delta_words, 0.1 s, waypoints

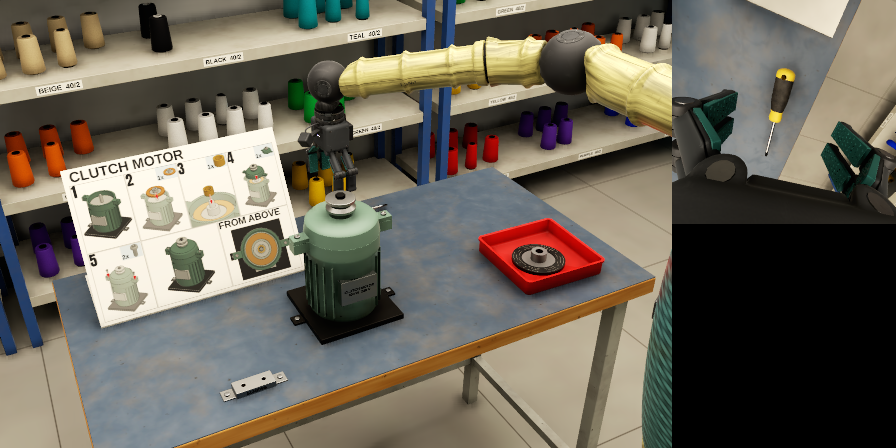R -33 775 1473, 0 100 1, -47 -1 89, 111. Base. Camera 882, -2 52 86, 100 3 0

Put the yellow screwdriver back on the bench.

R right 4 up 27 away 1 tipaway 0 open 1 B500500500
